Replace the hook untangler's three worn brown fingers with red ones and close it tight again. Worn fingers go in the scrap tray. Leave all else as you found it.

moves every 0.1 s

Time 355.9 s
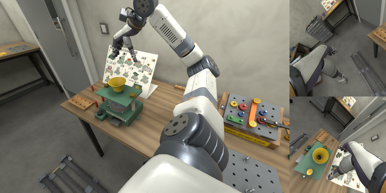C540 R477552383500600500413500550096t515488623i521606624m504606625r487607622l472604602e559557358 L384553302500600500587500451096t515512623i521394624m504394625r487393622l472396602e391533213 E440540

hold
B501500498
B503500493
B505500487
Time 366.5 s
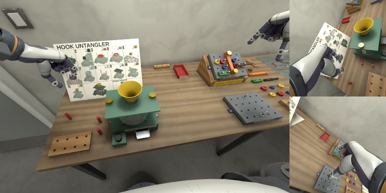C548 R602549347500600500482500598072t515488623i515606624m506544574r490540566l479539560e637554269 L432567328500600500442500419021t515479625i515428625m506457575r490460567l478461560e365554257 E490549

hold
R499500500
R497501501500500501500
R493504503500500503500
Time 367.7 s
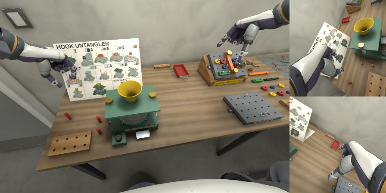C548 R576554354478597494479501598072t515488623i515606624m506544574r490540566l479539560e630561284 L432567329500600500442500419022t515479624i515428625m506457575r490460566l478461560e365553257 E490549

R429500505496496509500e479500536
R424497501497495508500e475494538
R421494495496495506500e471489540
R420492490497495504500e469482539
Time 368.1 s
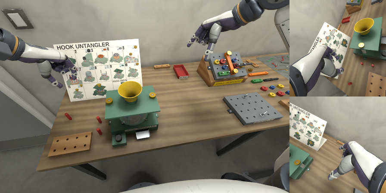C548 R546554355468594487473504596072t515488623i515606624m506544574r490540566l479539560e620560300 L432568329500600500442500419022t515479624i515428625m506457575r490460566l478461560e364553257 E490549

R420492484497495501500e467475537 Le499501500
R423493478498495499500e464468533
R428495473499496496500e463461529
R435498471500498494500e462458524
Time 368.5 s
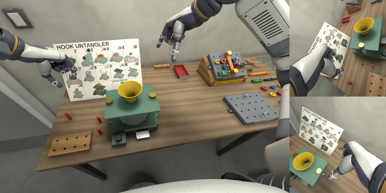C548 R515551347471594482467508594072t515488623i515606624m506544574r490540566l479539560e606547314 L432567329500600499442499419022t515479624i515428625m506457575r490460566l478461560e365553257 E490549

R442501471501499493500e463455518
R450505471502501492500e464454512
R459508473503502491500e467452505
R469510477504503491500e469455500
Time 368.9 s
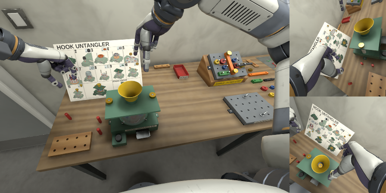C548 R495553336482597485469509595072t515488623i515606624m506544574r490540566l479539560e592529319 L432568329500600500442500419022t515479624i515428625m506457575r490460566l478461560e365554257 E490549

R476511481505504491500e471457496
R483511485506506492500e473461493
R488510489506506492500e476464491
R493509493506505493500e479469490
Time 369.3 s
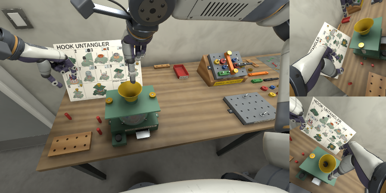C548 R488557329493599493476505597072t515488623i515606624m506544574r490540566l479539560e581513317 L432567329500600500442500419022t515479624i515428625m506457575r490460566l478461560e365553257 E490549

R496508496505505494500e483474490
R498507497504504496500e487480491
R500505498503503497500e490485492
R500502500502502498500e494491495
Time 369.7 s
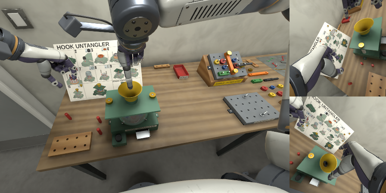C548 R487560328499600499482501598072t515488623i515606624m506544574r490540566l479539560e575504313 L432568329500600500442500419022t515479624i515428625m506457575r490460566l478461560e365554257 E490549

R500501500
hold
hold
hold
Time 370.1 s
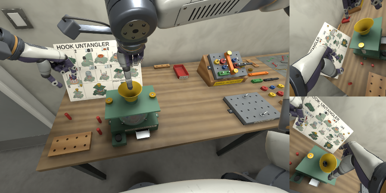C548 R487561328500600500483500599072t515488623i515606624m506544574r490540566l479539560e574503313 L432567329500600500442500419022t515479624i515428625m506457575r490460566l478461560e365553257 E490549

R500512500
R500525499
R499536499
R499537500
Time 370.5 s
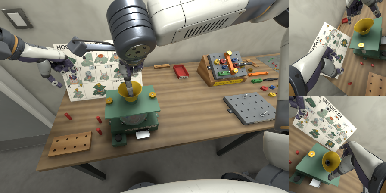C548 R487571328500600500483500599072t515488623i515606624m506544574r490540566l479539560e573507315 L432567329500600500442500419022t515479624i515428625m506457575r490460566l478461560e365553257 E490549

R500531500e493508507
R500521499t500505501i500496501e494504504
R500511499e496503502
R500506500t500506501i500494501
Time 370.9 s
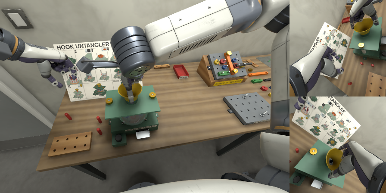C548 R487578328500600500483500599065t515492624i516601625m506544574r490540566l479539560e571509318 L432568329500600500442500419022t515479624i515428625m506457575r490460566l478461560e365553257 E490549

Rt500507501i500492501
Rt500506500
Rt500502500i500498500
Rt500506501i500494501m500500499r500500499l500500499
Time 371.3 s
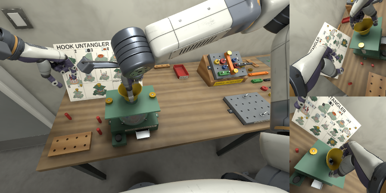C548 R487579328500600500483500599060t515495624i516597625m506544574r490540566l479539560e571510318 L432567329500600500442500419022t515479624i515428625m506457575r490460566l478461560e365553257 E490549

Rt500511502i500489502m500500497r500500497l500500497
R501491500t500514502i500487502
R501475500m500500497r500500497l501500497
R513468502t500515501i500486501m500500497r500500497l501501498
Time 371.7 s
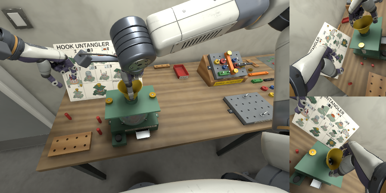C548 R487573328500600500483500598058t515497625i516596626m506544571r490540563l479539556e572508316 L432567329500600500442500419022t515479624i515428625m506457575r490460566l478461560e365553257 E490549

R532475505m500500497r500500497l501501498
R549490509500501500500m500500497r500500497l500500498e552507484
R556502511e557515483
R557510511m500500497r500501497l500500498e558522481
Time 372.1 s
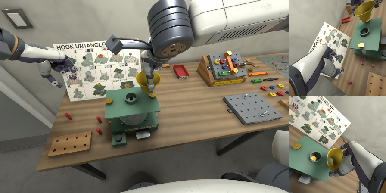C548 R506570332499600500484500599057t515497624i515595625m506544568r490540560l479540554e590511311 L432568329500600500442500419022t515479624i515428625m506457575r490460566l478461560e364554257 E490549

R555514510e556528478
R554517510500500499500m500500497r500501498l500501498e555530474
R554519510
R553522510m500501498r500501498
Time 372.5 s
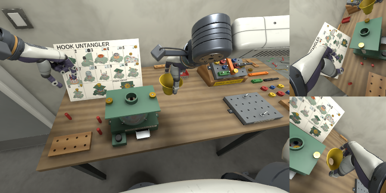C548 R528576336500600500483500599057t515497624i515595625m506544564r490541557l478541552e613523301 L432567329500600500442500419022t515479624i515428625m506457575r490460566l478461560e365554257 E490549

R551526509
R548532509m500501499r499501499l500501499
R544537508
R538542507r499502499
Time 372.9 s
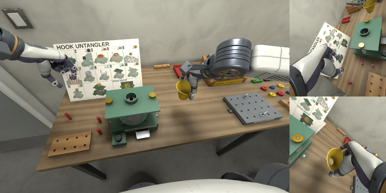C548 R546590339500600500483500599057t515497624i515595625m506545563r490542556l478542551e628539287 L432567329500600500442500419022t515479624i515428625m506457575r490460566l478461560e364554257 E490549

R532546506
R524550504
R516552503
R509545501e501508497
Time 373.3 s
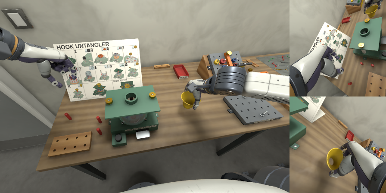C548 R555610341500600500483500599057t515497624i515595625m506545563r489543556l478542551e633549279 L432567329500600500442500419022t515479624i515428625m506457575r490460566l478461560e364554257 E490549

R503533501
R500519501t500507501i500493501
R500510500t500499500i500499500
R500504500t500498500i500502500
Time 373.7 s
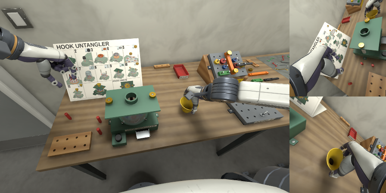C548 R555617341500600500483500599060t515495624i515596625m506545563r489543556l478542551e633549280 L432567329500600500442500419022t515479624i515428625m506457575r490460566l478461560e365553257 E490549

Rt500496500i500504500
R500500500t500492499i500510499m500499503r500499502l500499501
Rt500492499i500510498m500498506r501496503l501497503
Rt500496499i500505499m500498508r500499505l500499504
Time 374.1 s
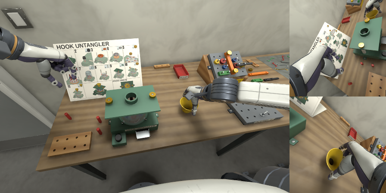C548 R555617341500600500484500599073t515487623i515607623m506544567r490540558l478540553e633549280 L432567329500600500442500419022t515479624i515428625m506457575r490460566l478461560e365553257 E490549

Rm500500507r500499504l501499503
Rm500500505r500501505l500501504
Rr500499505l501499504
R499489500l501499504 L509502499500503500500
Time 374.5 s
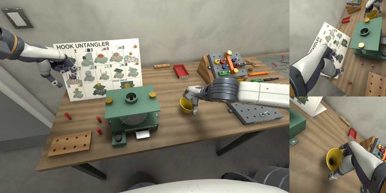C548 R555617341500600500484500599072t515488623i515606624m506543574r490540564l478539558e633549280 L432567329500600500442500419022t515479624i515428625m506457575r490460566l478461560e365553257 E490549

R499473499t500503501i500499501m500500501r500499503 L524504497500507500500
R492459498500502500500t500517502i500488502r500500501 L540507495500511500500
R481453496500504500500 L549509493500514500500
R467455494500505500500i499485501e481470532 L551514493500515500500
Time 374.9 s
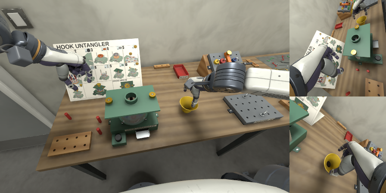C548 R550601340500600500487500599051t515503625i515595626m506543574r490540566l479539560e631546282 L448570327500600500430500429022t515479624i515428625m506457575r490460566l478461560e368555265 E490549

R457461492500506500500t500508499i500488500 L549520494500515500500
R451467491500506500500t500509500i500489500 L542528495500515499500
R448472490500506500500t500511500i500490500 L532537496500515499500
R446475490500505500500t500511500i500489500e447460544 L519537497501511499500
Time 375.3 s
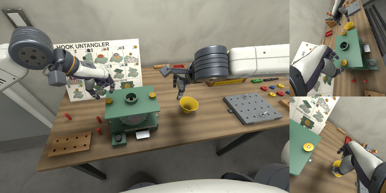C548 R531588336500600501495499600033t515514625i515580626m506543574r490540566l479539560e618532299 L464583325500600500417500445022t515479624i515428625m506457575r490460566l478461560e374560275 E490549

R445478490500505500500t500504500i500498500e441461539 L508531498501506500500
R446484489500505500500t500504499i500495499m500500499e439467534 L501520499
R449495489499505500500t500502500i500496500m500501500e440477530
R463508493499504500500t500503500i500496500e453490523 L500502500
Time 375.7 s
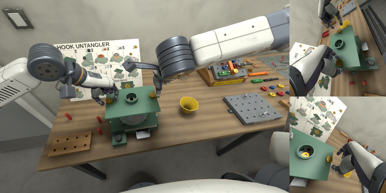C548 R511584332500600500502500600025t515519624i515574625m506544574r490540566l479539560e595519313 L465590324500600500415500447022t515479624i515428625m506457575r490460566l478461560e375565275 E490549

R482519497t501506499i501494499m500500499r500500499l500500499e473502515
R496519499500501501500t500501500i500499500m500500501r500500501l500501500
R501511500r500500501
Rm500500501l500500501
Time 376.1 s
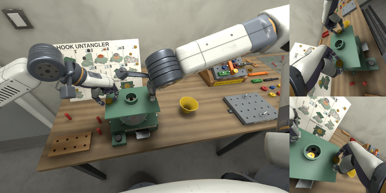C548 R508589332500600500504500600022t515521624i515572625m506544575r490540566l479539559e587520318 L465590324500600500415500447022t515479624i515428625m506457575r490460566l478461560e375565275 E490549

Rt500501500i500499500 Lt500498500
Rt500505500i500495500 Lt500495500i500504500
Lt500495500
Rt500505500i500495500 Lt500495500i500504500
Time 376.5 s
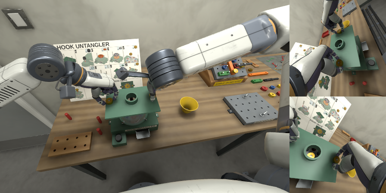C548 R508589332500600500504500600016t515525624i516568626m506544575r490540567l478539560e587520318 L465590324500600500415500447016t515474624i515431625m506457575r490460566l478461560e375565275 E490549

Rt500504500i500495500 Lt500496500i500504500
Rt500504500i500495500 Lt500496500i500504500
Rt500504500i500499500 Lt500501500i500504500
Rt500504499i500495498r500500499 Lt500501500i500502500
Rt501511497i502488496m500500497r500500497l501500498 Lt500493498i501506498m500500499l500500499
Rt501517495i502481494 Lt501485496i502513496m500500497r500500497l501500497
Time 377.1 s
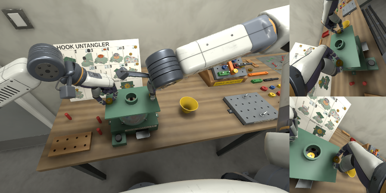C548 R508589332500600500504500600011t515528624i515565625m506544574r490540566l479539560e587520318 L465589324500600500415500447012t515473624i515434625m506457574r490460566l478461560e375565275 E490549

Rt501518494m500500497r500500497l501500497 Lt502480494i503517494
R500500500500495500500i502482494m500500497r500500497l501500497 L500500500500495500500m500500497r500500497l501499497
R500500500500488500500i503482494m500500497r500500497 L500500500500488500500t501482495m500500497r500500497l501500497
R500499500500479500500m500500497r500500497l501500498 L500500500500480500500m500500497l501500498
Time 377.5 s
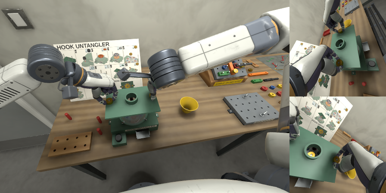C548 R508590332500600500496500600010t515529624i515565625m506544570r490540562l479539556e590521317 L465590324500600500419500441009t515471624i516435625m506456571r490460562l479460556e375565274 E490549

R500499500500472500500m500500497r500500497l500500498 L500500500500472500500t502483495m500500497r500500497l500500498
R500500500500466500500e533513485 L500500500500466500500
R500500500500464500500m500500497r500501497l500500498 L500500500500464500500t504483495m500500497r500499497l500500498
R500500500500464500500 L500500500500464500500e512492517
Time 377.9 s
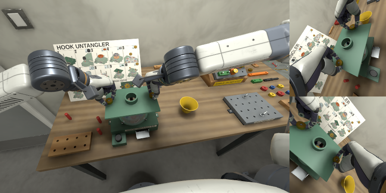C548 R508589332501600500455500589010t515529624i515565625m506544567r490540559l479539554e601526312 L465590324500600500451500413009t514471624i517435625m506456567r490460559l479460554e376563277 E490549

R500500500500465501500m500500497l500501498 L500500500500465500500i501516495m500500497r500499498l500499498
R500499500500473501500 L500500500500473500500
R500499500500485500500m500501498r499501499l500501499 L500500500500485500500m500499498r500499499
R500500500
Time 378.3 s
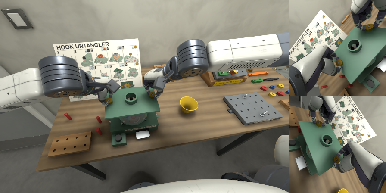C548 R508589332500600500426500568010t515529624i515565625m506544563r490541557l479540552e608530308 L465589324500600500485500401010t515471624i515436625m507456564r490459557l478459552e381561283 E490549

R500500500500499500500 L500500501500499500500t504482494m500499498r499499499l500499499
Rr500502499l500501499 L500500501
hold
Lr500498499
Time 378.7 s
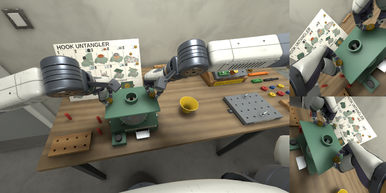C548 R508589332500600500426500567011t515529624i515565625m506545563r490543556l478541551e609531308 L465589324500600500486500401010t516471624i515436625m507455562r490458556l478458551e381561283 E490549

R500500499t500512497i502487497 L499500500t502487497i502511497r500499500
R499500492500502500500t500504499i501496499 L493500497500504500500t500496499i500503499
R499500485500504500500t500499500i500501500r500499500e498494500 L487500493500508500500t500501500i500499500r500501500
R502500480t501496500i500502499e501495497 L484501488500510500500t499504500i500497500r500501500
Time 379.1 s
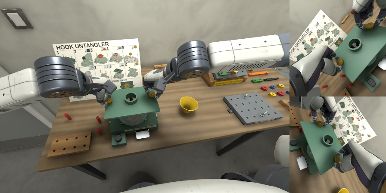C549 R508589329499600500428499569011t515531623i514569626m506545563r490543556l478541551e608530307 L462589323500600500481500402011t517470624i515433625m507455562r490458556l478458551e378561279 E490549

R507501479t501492500i501502499m500500501r500499501l500500501e507499493 L486501483500510500500t499508500i500497500m500500501r500501501l500500501
R514501483t500491500i501503499m500499505r500499502l500499504 L493501480500510500500t499509500i500493500m500501505r500501502
R519501490m500500506r500499506l501497504 L500500482500510500500i500494500m500502507r500501506l501502505
R520501498t500496501m500500506r500499505l501499505 L505501486500511500500i501495500m500502508r500501505l501501503
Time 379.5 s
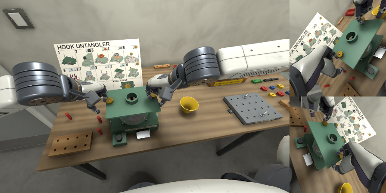C548 R512589323499600500428499569024t515521624i516576625m506544567r490541559l478540554e613530304 L459590317500600501468501405024t515479624i513423625m507456567r490459559l478459553e373561272 E490549

R519501505m500500506 L509501489499511500500m500500506l501502505
R517501512m500499505r500500502l500500503 L515500493499508500500i503500500m500499504r500500502l500501504
R515501518i496495499r500500502 L521500497499506500500i503501500m500499503r500500502l500501504
R510502522i495500500r500500502l500500502 L522501506r500500502
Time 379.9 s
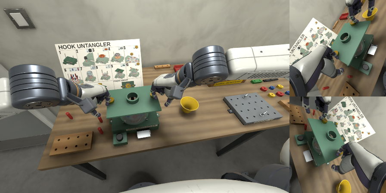C548 R517589326500600500427500568021t515519625i518568624m506544573r490541563l478539558e618533302 L462589314500600501459501409023t515480624i515428625m507456573r490460563l478461558e374562274 E490549

R500503521i496506501m500500501r500500502 L515502513i501495501r500500502
R489502516i497508502r500500502l501500501 L506502517i500494501r500500502
R483501508i498508501 L499501516i499499500
R482500500i499508501 L494500513
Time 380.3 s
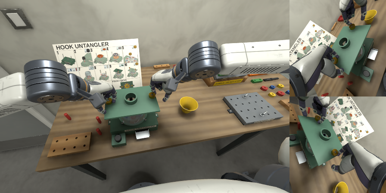C548 R514589331500600500428500570024t515519625i514573626m506543574r490541565l479539559e614532303 L466590318500600500457500410026t515480624i517423625m507456574r490460565l478461560e376562277 E490549

R485500494i499505500e485492511 L491500511i498502500
R488500489i500501500e489491507 L487500507
R492500487i501498500 L484500502i499503500
R498499485i501497500 L485499495i500503500
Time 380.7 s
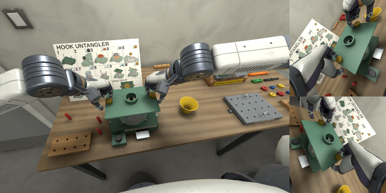C548 R510589328500600500428500570028t515519625i513580626m506544574r490541565l479539559e610529306 L461590322500600500457500409026t515480624i515422626m507456574r490460566l478461560e374562274 E490549

R505499485i501495500 L489499490i500504500
R511499488i501494500 L495499486i500504500e492495488
R514500492i501491499 L499500485
R517501499i500489499 L505500485i501506499
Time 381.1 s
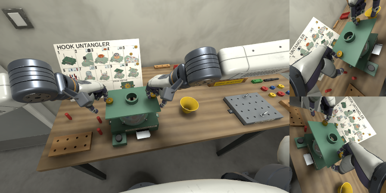C548 R512589323500600500428500569028t515519625i516581626m506544574r490541565l479539559e614530304 L458590318500600500458500409026t515481624i513422626m507456574r490460566l478461560e371561269 E490549

R518501505i499489499 L511500487i502506499
R517501513i498491499 L518500491
R513501518i498498499 L520500498
R504501519i498502500 L518501506i501497501
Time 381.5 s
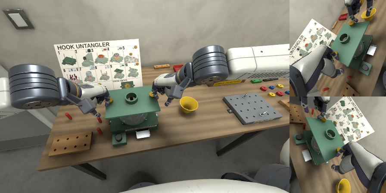C548 R517589326500600500428499569020t515519625i516566624m506544574r490541565l479539559e617533301 L462589314500600500458500409021t515481624i515432624m507456574r490460566l478461560e372561273 E490549

R496501518i498505501 L513501511i501494501
R489500513i498507501 L506501514i500492501
R485500508i499510501 L501501516i500491501
R482500502i499511501 L495501517i499491501
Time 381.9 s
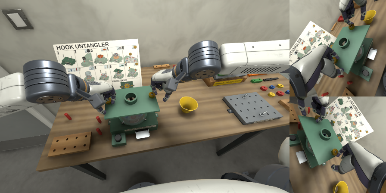C548 R514589331500600500428500570021t515519625i515568624m506544574r490541565l479539559e614532303 L466590318500600500457500410023t515480624i517428625m507456574r490460566l478461560e375562277 E490549

R482501496i499510501e485491511 L489500514i498493501
R485500488i500505501 L484500508i498496500
R492499484i501501500 L484499501i499502500
R500499484i501498500 L487499495i500505500
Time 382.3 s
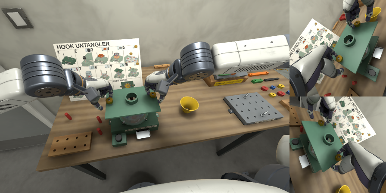C548 R510589327500600500428500570027t515519625i514580626m506544574r490541565l479539559e611529306 L461589322500600500457500409027t515480624i515420626m507456574r490460566l478461560e374562274 E490549

R506500487i501496500 L491500492i500506500
R510500490i501494500 L495500488i501507499
R513500493i501491499 L499500485i501506499
R517501498i500489499 L505499484i502507499
